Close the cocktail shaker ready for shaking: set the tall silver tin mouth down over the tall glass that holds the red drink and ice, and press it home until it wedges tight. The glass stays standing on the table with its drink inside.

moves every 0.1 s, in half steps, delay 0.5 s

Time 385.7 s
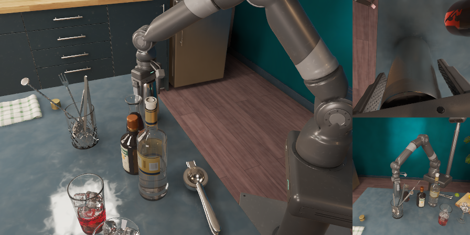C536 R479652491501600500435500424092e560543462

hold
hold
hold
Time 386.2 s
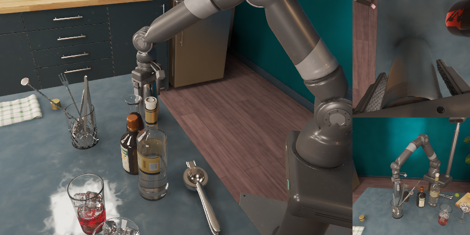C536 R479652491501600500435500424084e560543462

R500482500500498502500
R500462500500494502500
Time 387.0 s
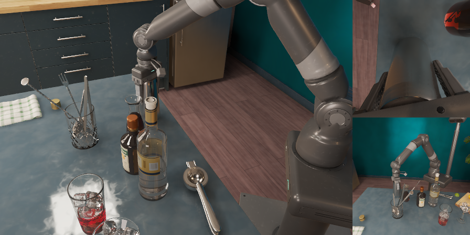C536 R479648491500600500437500422076e562542461

R503396465500484500500
R497404450500484500500
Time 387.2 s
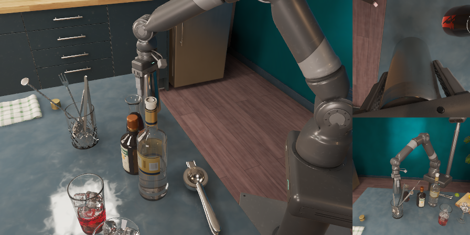C536 R480640491500600500440500420076e565539460

R490420429500486500500
R483438413500486500500
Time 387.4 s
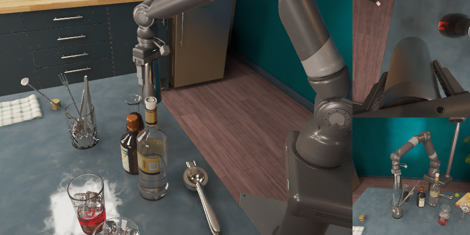C536 R481628491500600500445500417076e570536459

R476456404500484500500
R473470399500484500500
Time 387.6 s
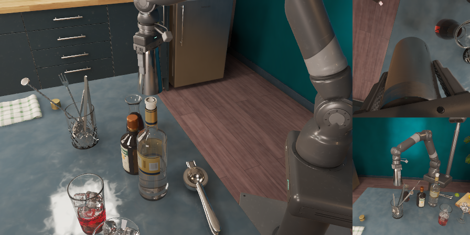C536 R482616489500600500449500414076e574533457

R471480395500486498500
R468486393498486500500
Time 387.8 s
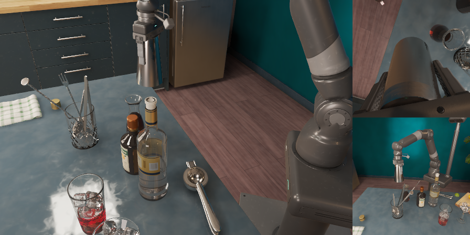C536 R482606483500600500455500411076e576531454

R467492396498486500500
R467494396500484500500
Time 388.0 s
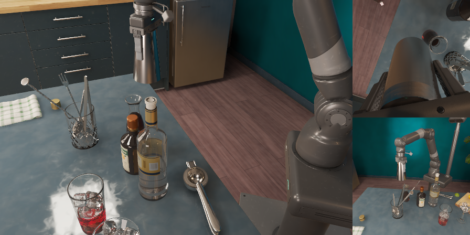C536 R480599474500600500459500409076e577530451

R467496396500484500500
R467496396500484500500
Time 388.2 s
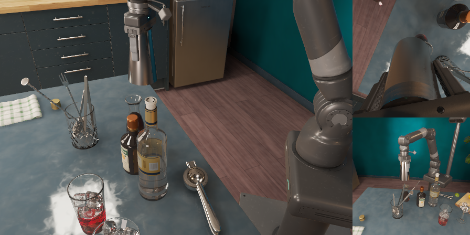C536 R477596464500600501465500406076e576530448

R468498393500486500500
R468500393500486500500
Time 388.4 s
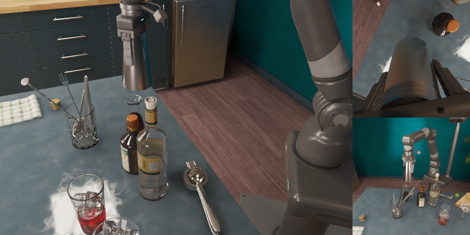C536 R474594452500600500470500405076e573531446

R470500393498484502500
R471504395498484500500
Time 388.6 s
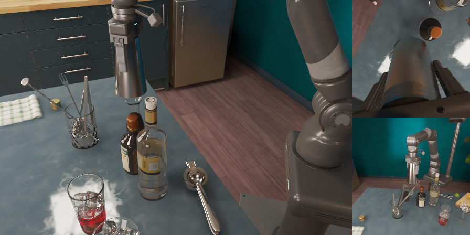C536 R470594441501600500475500403076e570533442

R473504399500486500500
R477508408500488500500
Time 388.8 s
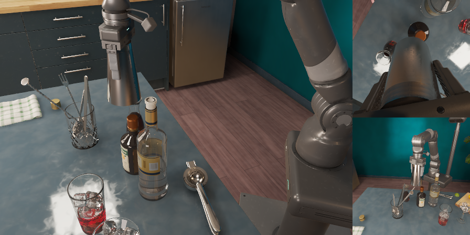C536 R467593430500600500481500402076e566535439

R486506429500490502500
R489506455500494500500
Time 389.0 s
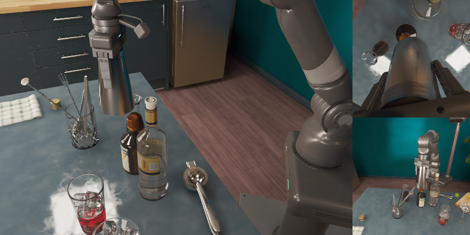C536 R463593418501600501486501401076e562538435

R495502477
R499500492498498500500
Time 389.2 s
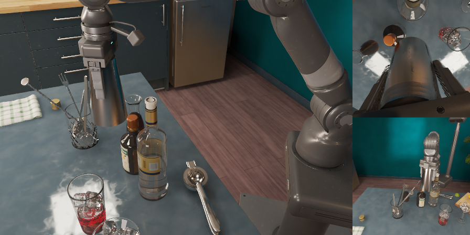C536 R460594407500600500492500400076e557542430

hold
R500498502500500500500
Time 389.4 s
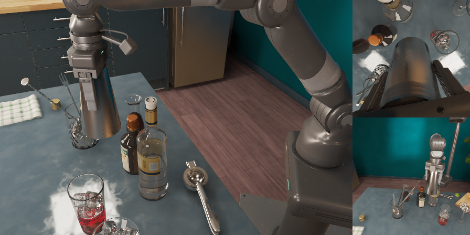C536 R458594397500600500497500400076e553546425

hold
R500500498
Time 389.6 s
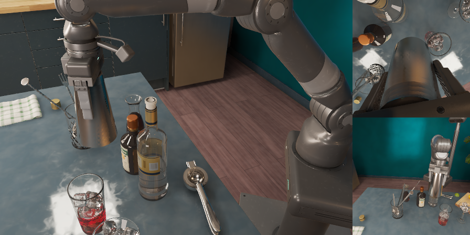C536 R456595392500600501499501400076e551549423

R498506486
R493512469
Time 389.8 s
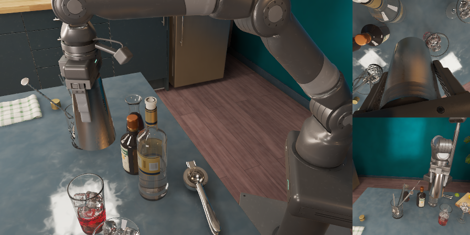C536 R456595390500600500500500400076e550549422

R490522447
R488532433
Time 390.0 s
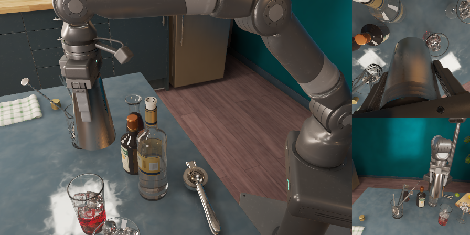C536 R456595391500600500500500400076e550549422

R488542431
R487546437
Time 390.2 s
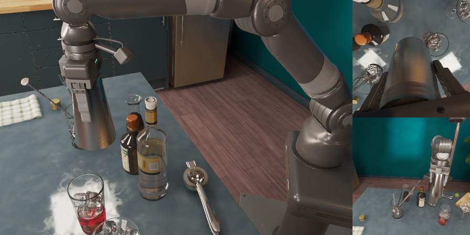C536 R456596390500600500500500400076e550549422

R491548453
R496548470e489516494
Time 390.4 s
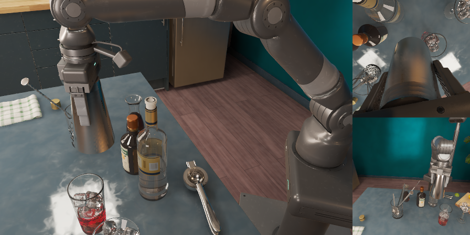C536 R456597387500600500500500400076e549551420

R498540486
R499530496
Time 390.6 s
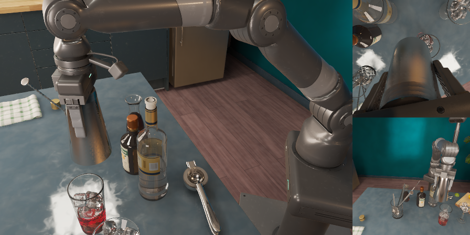C536 R454600380500600500500500400076e547554416

R500524500
R500524502500498500500
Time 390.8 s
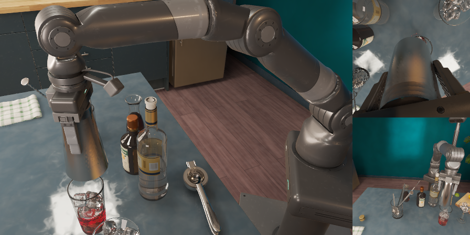C536 R453605373500600500500500400076e544559412

R500524502500490500500
R500522500500482500500
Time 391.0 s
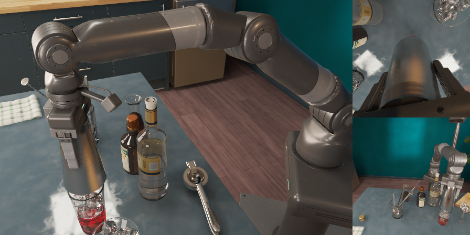C536 R452611370500600500500500400076e543561411

R500516500500476500500
R502510500500474500500
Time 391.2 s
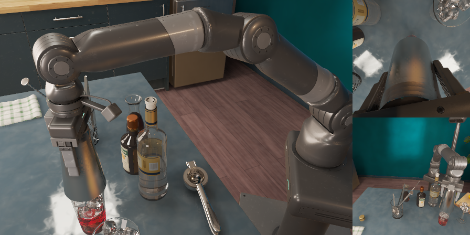C536 R452615369500600500500500400076e543561411

R502510502500474500500
R500508500500476500500
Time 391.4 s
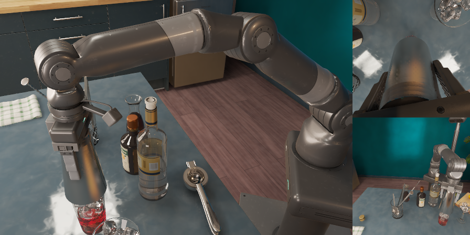C536 R452617369500600500500500400076e543561412

R500504500500486500500
hold
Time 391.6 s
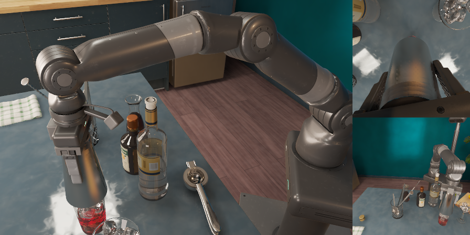C536 R452620369500600500507500400076e542561412

hold
R500506500500502500500
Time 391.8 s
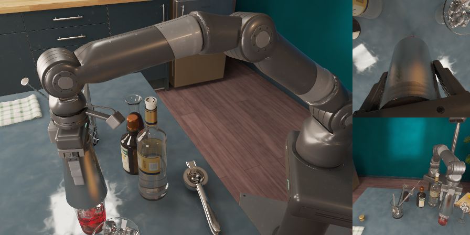C536 R452621369500600500516500401076e542561413

R500512500500508500500
R500518500500510498500
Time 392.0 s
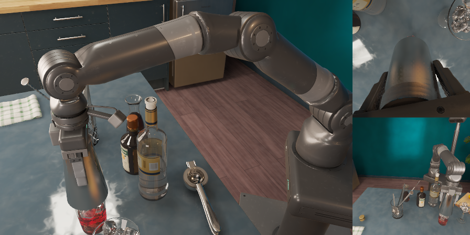C536 R452621370500600500525500403076e542561413

R500524500
R502530500
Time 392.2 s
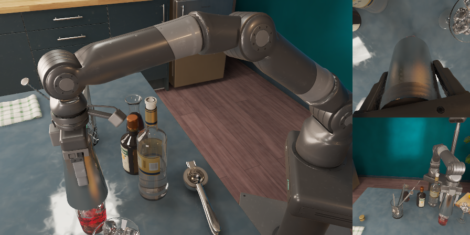C536 R452621370500600500527500404076e542561413

R502536500
R500538500
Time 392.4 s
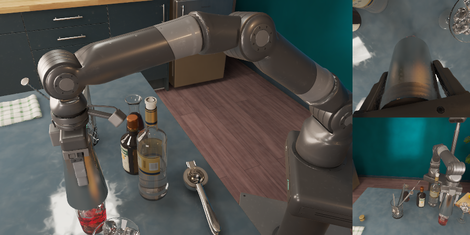C536 R452621370500600500527500404076e542561413

R500540500
R502542500
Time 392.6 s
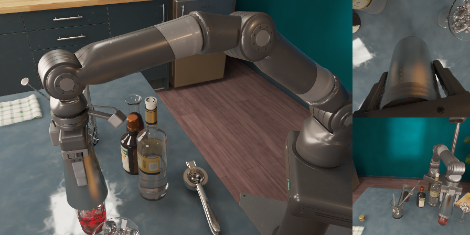C536 R452621370500600500524500403076e542561413

hold
R502544500
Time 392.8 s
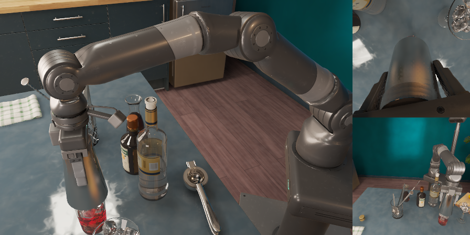C536 R452622370499600500523500403076e542561413

hold
hold
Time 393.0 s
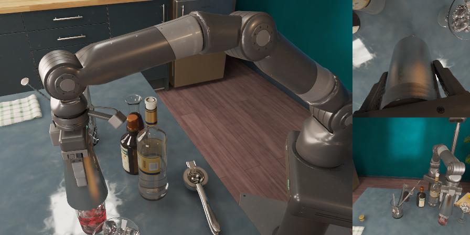C536 R452622370499600500523500403076e542561413

R500504500500500498500
R500508500
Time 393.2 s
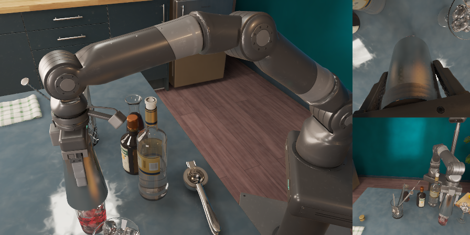C536 R452622370499600500523500403076e542561413

R502502500
R502496500
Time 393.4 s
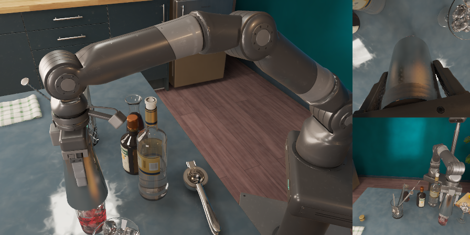C536 R452622370499600500523500403076e542560413

hold
hold
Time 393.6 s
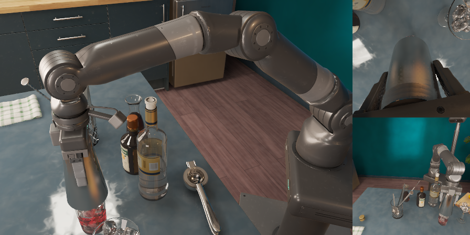C536 R452622370499600500523500403076e542560413

R500498500500502498512
R500500500500502498516
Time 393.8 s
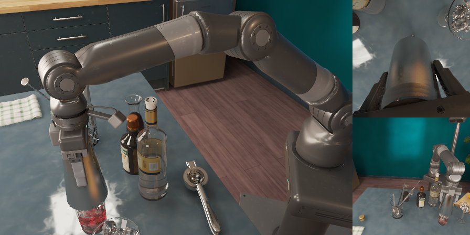C536 R452622370499600500523500403076e542560413

R500500500500500500500
hold
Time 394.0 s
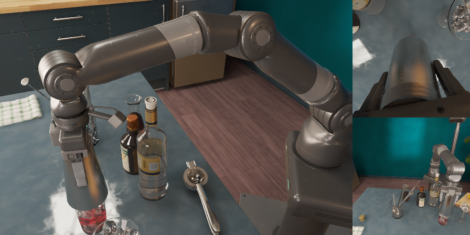C536 R452622370500600500523500403076e542560413

hold
hold
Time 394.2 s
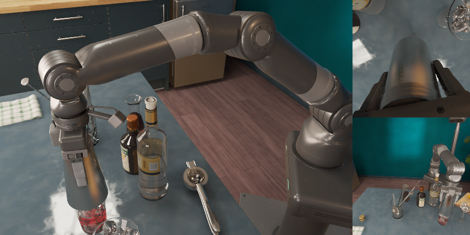C536 R452622370500600500523500403076e542560413

hold
R500498500500500500518
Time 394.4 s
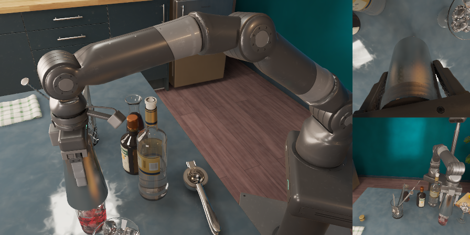C536 R452622370500600500522500403076e542561413

R500488500
R500474500
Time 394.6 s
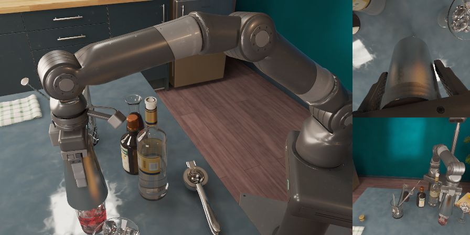C536 R452622370500600500523500403085e542561413

R500452500
R502434500
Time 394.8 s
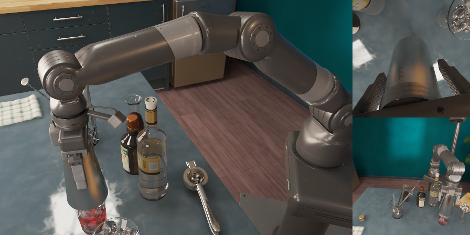C536 R452622370500600500523500403092e542561413

R502420500
R504414501
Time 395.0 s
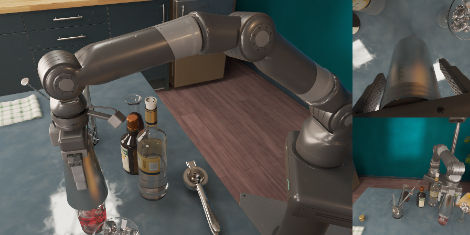C536 R452622370500600500523500403101e542561413

R507418503
R508428503
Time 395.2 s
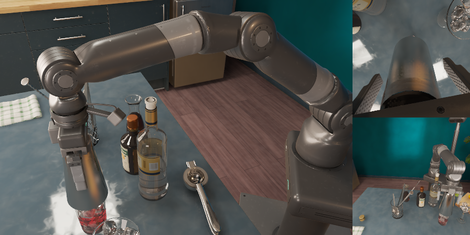C536 R452619370500600500523500403110e542561413

R508448503
R507466505
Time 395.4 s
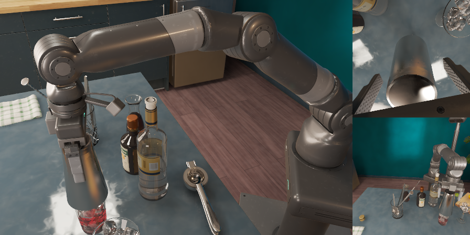C536 R452612370500600500523500403110e543561412

R505484503
hold
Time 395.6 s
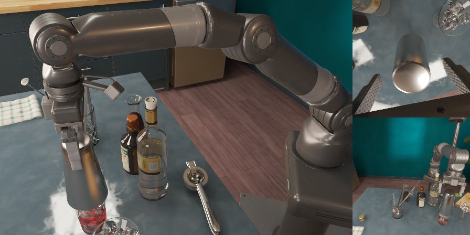C536 R453603370500600500523500403110e543561411

R500498500
hold
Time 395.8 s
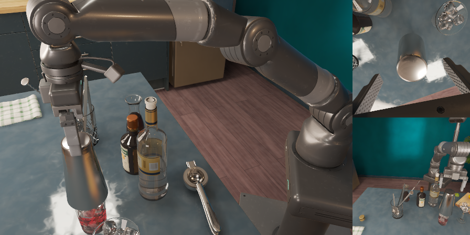C536 R454595370500600500523500403110e542562409

R500500500
hold
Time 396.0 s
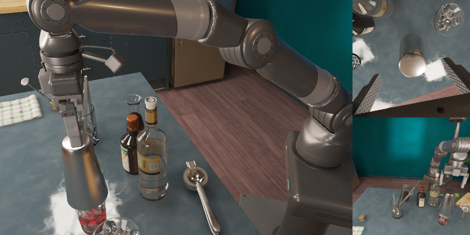C536 R454591370500600500523500403110e542563408

hold
hold
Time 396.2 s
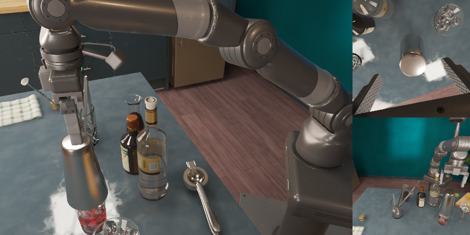C536 R455591370500600500523500403110e542563408

hold
hold
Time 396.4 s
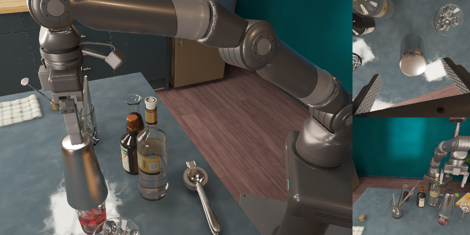C536 R454591370500600500523500403110e542563408

hold
hold
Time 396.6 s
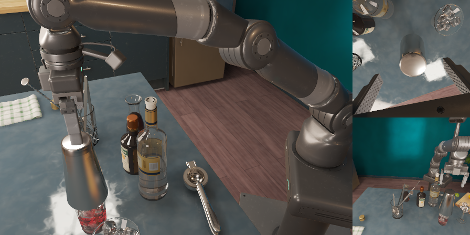C536 R454591370500600500523500403110e542563408

hold
hold
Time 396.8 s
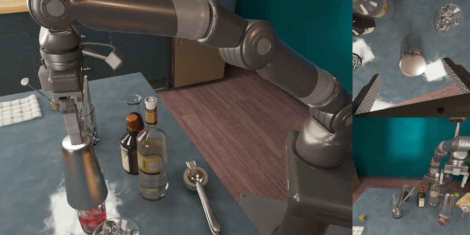C536 R454591370500600500523500403110e542563408

hold
hold
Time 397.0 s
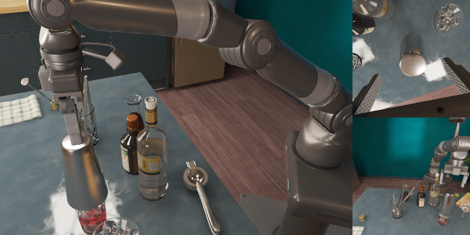C536 R454591370500600500523500403110e542563408

hold
hold
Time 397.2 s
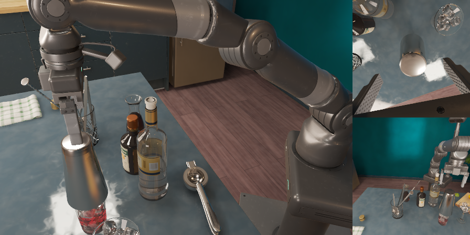C536 R454591370500600500523500403110e542563408

done
